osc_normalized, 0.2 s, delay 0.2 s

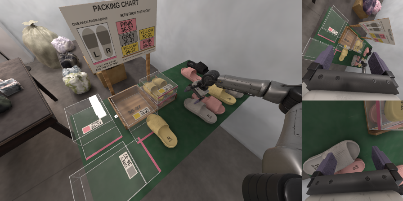R 437 -541 115, 23 19 -95, 97 -9 21, 94. L 505 168 654, 55 -33 -76, 30 -77 56, 94. Base. Head -36 52. Camera 221 -44 660, 50 -36 -79, -59 -81 0

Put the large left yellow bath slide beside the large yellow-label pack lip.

[-0.004, -0.339, 0.048, -0.184, 0.032, 0.026, -1.00, 0.000, 0.000, 0.000, 0.000, 0.000, 0.000, -1.00, 0.000, 0.000, 0.000, 0.000, 0.000]
